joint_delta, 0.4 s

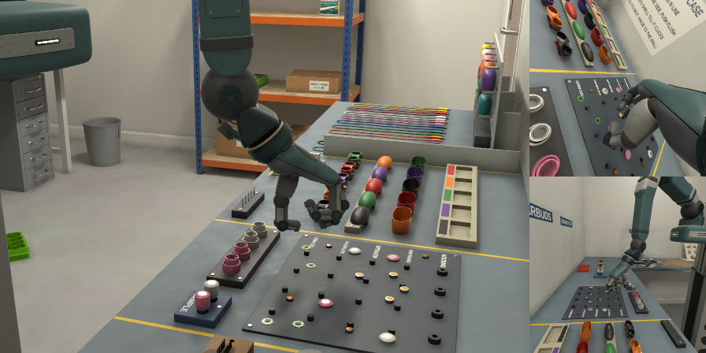R joints -41 59 117 -34 -10, 419 326 860, 9 -7 -99, 65 76 1, 16, tips 17 24 106, 18 66 108, 6 43 74. Torso joints 792. Camera 861 -394 1227, -56 77 -32, 81 59 1

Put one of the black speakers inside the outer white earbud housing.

R439516426556473494t500503499i500497500m500500500
